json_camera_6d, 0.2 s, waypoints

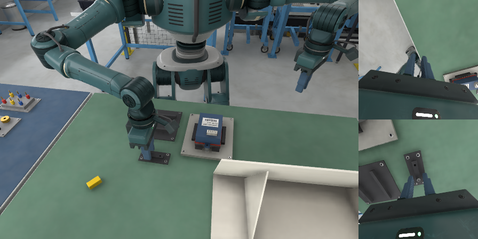R -88 92 672, 3 73 68, -20 67 -71, 24. L 385 -104 726, 3 73 69, -72 49 -48, 16. Base. Camera 1400, -3 -73 -68
{"right": {"position": [-0.088, 0.092, 0.672], "rotation": [0.979, 0.112, -0.168, -0.199, 0.670, -0.715], "gripper": 0.024}, "left": {"position": [0.385, -0.104, 0.726], "rotation": [0.688, 0.481, -0.543, -0.725, 0.492, -0.483], "gripper": 0.016}, "base": [0.000, 0.000, 0.000]}

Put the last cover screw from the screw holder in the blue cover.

{"right": {"position": [-0.088, 0.092, 0.672], "rotation": [0.979, 0.112, -0.170, -0.201, 0.670, -0.715], "gripper": 0.000}, "left": {"position": [0.385, -0.104, 0.726], "rotation": [0.688, 0.481, -0.543, -0.725, 0.492, -0.483], "gripper": 0.016}, "base": [0.000, 0.000, 0.000]}
